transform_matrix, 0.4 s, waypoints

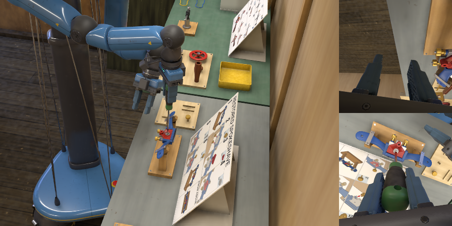R 470 306 295, 1 0 -100, -99 -13 -1, 34. L 366 230 166, 37 -34 -87, 67 74 0, 42. Base. Camera 1532 4 1157, -73 21 -65, 24 97 4
right matrix: 0.135 -0.991 0.006 0.470 -0.991 -0.135 0.001 0.306 0.000 -0.006 -1.000 0.295; gripper: 0.034
left matrix: -0.644 0.669 0.371 0.366 0.578 0.743 -0.337 0.230 -0.501 -0.003 -0.865 0.166; gripper: 0.042
base: 0.000 0.000 0.000

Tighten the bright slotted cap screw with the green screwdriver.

right matrix: -0.061 -0.998 0.006 0.469 -0.998 0.061 0.000 0.306 0.000 -0.006 -1.000 0.292; gripper: 0.000
left matrix: -0.644 0.669 0.371 0.366 0.578 0.743 -0.337 0.230 -0.501 -0.003 -0.866 0.166
